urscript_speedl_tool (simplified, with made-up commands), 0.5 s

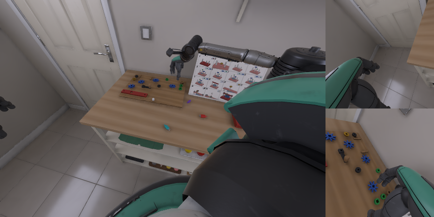R 85 350 605, -1 100 0, -33 -1 95, 61, tips 15 9 124, 24 85 126, 6 85 125, -10 40 66, -21 39 60. L -435 250 182, 0 100 0, 60 0 -80, 96, tips 15 12 123, 21 -106 124, 4 -106 125, -13 -107 122, -28 -104 102. Base. Head -37 46. Camera 529, 2 74 68, 100 -2 0

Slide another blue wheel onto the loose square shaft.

right: speedl(in_tool([-0.055, 0.125, 0.119, 0.01, -0.01, 0.31]), a=5)
right: rq_move(91)
right: set_thumb([0.000, 0.000, 0.000])
right: set_index([0.000, 0.000, 0.000])
right: set_middle([0.000, 0.000, 0.000])
right: set_ring([0.000, 0.000, 0.000])
right: set_little([0.000, 0.000, 0.000])
left: speedl(in_tool([0.000, 0.000, 0.000, 0.00, 0.00, 0.00]), a=5)
left: rq_move(0)
left: set_thumb([0.000, 0.000, 0.000])
left: set_index([0.000, 0.000, 0.000])
left: set_middle([0.000, 0.000, 0.000])
left: set_ring([0.000, 0.000, 0.000])
left: set_little([0.000, 0.000, 0.000])
set_base([0.001, 0.000, 0.000])
set_head([0.00, 0.00])
